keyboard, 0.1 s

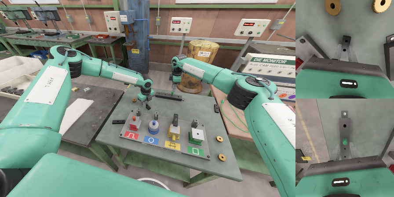R 195 459 595, 0 100 0, -8 0 -100, 32. L -12 543 502, 0 100 -1, 78 0 63, 22. Base. Camera 558, 0 69 73, 100 0 0

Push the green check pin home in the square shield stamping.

R> f4 L> x22
